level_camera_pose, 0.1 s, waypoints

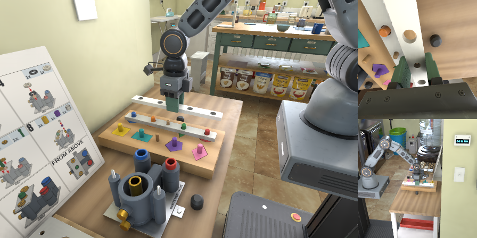R -7 286 527, 0 100 1, 37 -1 93, 30. Base. Camera 380, 1 54 84, 100 -2 0
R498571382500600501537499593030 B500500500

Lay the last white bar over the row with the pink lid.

R491569362500600500536500593000
